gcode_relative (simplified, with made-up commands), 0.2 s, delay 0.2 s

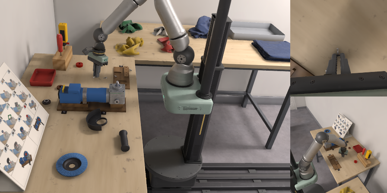R 516 27 25, 10 10 -99, 72 -70 0, 8. Camera 418 1464 847, -11 -83 -55, -99 7 8

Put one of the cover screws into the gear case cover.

G91 G1 X-10.3 Y27.0 Z16.9 A4.6 B10.1 C-10.2 S6.0
